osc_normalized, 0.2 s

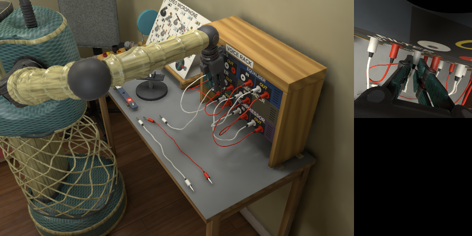R 799 -42 1020, 20 17 -97, 64 -77 0, 13. Camera 835 -1208 1827, -13 75 -65, 99 15 -3

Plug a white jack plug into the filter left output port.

[-0.018, -0.016, -0.001, 0.000, 0.000, 0.001, 1.00]
